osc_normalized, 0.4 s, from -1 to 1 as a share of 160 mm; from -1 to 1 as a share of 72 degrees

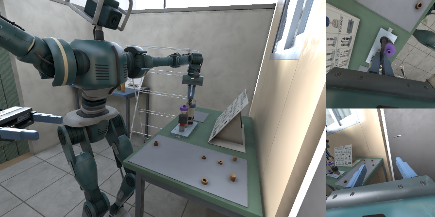R 319 -362 265, 82 57 -4, 57 -82 0, 80. L 365 342 232, 1 -1 -100, -92 -40 0, 7. Base. Camera 766 -505 458, -54 78 -31, 81 59 7

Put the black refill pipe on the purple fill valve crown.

[0.000, 0.000, 0.000, 0.000, 0.000, 0.000, -0.45, -0.208, 0.146, -0.010, 0.006, -0.003, -0.157, 0.99, 0.000, 0.000, 0.000]
